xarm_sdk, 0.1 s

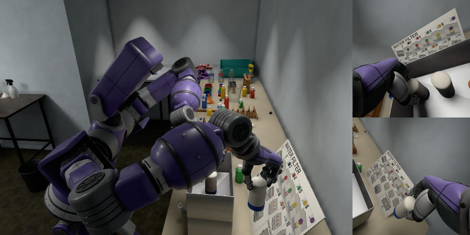R 566 -202 379, 0 0 -100, 87 49 0, 35, tips 15 23 124, 24 72 125, 7 72 125, -10 43 56. L 437 61 250, 0 1 -100, -94 -34 0, 46, tips 15 -16 125, 24 -77 126, 6 -77 125, -10 -40 66. Base. Camera 460 -735 818, -17 89 -43, 98 17 -4
right.set_servo_cartesian([566.4, -201.8, 378.6, 179.9, 0.0, 119.5])
right.set_gripper_position(306)
right.move_thumb(14.6, 22.7, 124.1)
right.move_index(23.8, 72.3, 125.4)
right.move_middle(6.7, 72.3, 125.4)
right.move_ring(-9.9, 42.9, 55.8)
left.set_servo_cartesian([436.6, 60.6, 250.1, -179.9, 0.3, -70.2])
left.set_gripper_position(403)
left.move_thumb(15.3, -16.4, 124.6)
left.move_index(24.1, -76.9, 125.6)
left.move_middle(5.9, -76.9, 125.5)
left.move_ring(-9.7, -40.0, 65.6)
base.move(0.0, 0.0, 0.0)

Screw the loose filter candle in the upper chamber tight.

right.set_servo_cartesian([566.4, -201.9, 379.0, 179.9, 0.0, 119.5])
right.set_gripper_position(173)
right.move_thumb(16.5, 47.8, 117.0)
right.move_index(21.9, 60.0, 122.2)
right.move_middle(5.9, 58.7, 120.9)
left.set_servo_cartesian([436.5, 60.8, 250.1, -179.9, 0.3, -70.7])
left.set_gripper_position(322)
left.move_thumb(15.3, -21.4, 124.6)
left.move_index(24.1, -70.9, 125.6)
left.move_middle(5.9, -71.9, 125.5)
left.move_ring(-9.7, -40.0, 65.7)
base.move(0.0, 0.1, 0.0)
